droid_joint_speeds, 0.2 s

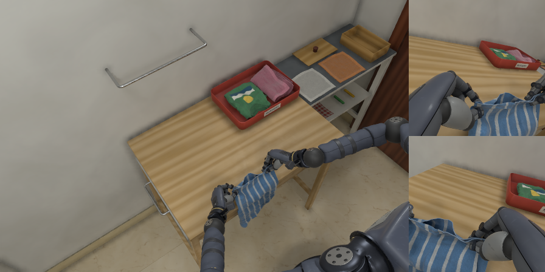R joints 59 23 -88 99 18 -53 99, 541 70 896, 7 47 -88, 99 4 10, 0, tips 15 44 124, 22 54 127, 2 49 125, -13 47 122, -28 49 109. L joints 47 66 -82 93 10 12 117, 536 227 894, 8 -82 -57, -100 -3 -9, 0, tips 13 -41 123, 17 -55 123, 7 -45 62, -10 -43 56, -22 -42 51. Torso joints 748. Base. Camera 43 551 2099, 53 -24 -81, -51 -86 -8

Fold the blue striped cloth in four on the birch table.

[0.15, -0.14, -0.03, -0.52, 0.46, 0.33, -0.24, 1.00, 0.000, 0.000, 0.000, 0.000, 0.000, 0.000, 0.000, 0.000, 0.000, 0.000, 0.000, 0.000, 0.000, 0.000, 0.000, 0.66, -0.28, -0.66, -0.43, -0.20, 0.07, 0.52, 1.00, 0.001, -0.005, -0.003, 0.001, 0.006, 0.000, 0.000, 0.000, 0.000, 0.000, 0.000, 0.000, 0.000, 0.000, 0.000, -0.001, 0.000, 0.000, 0.00]
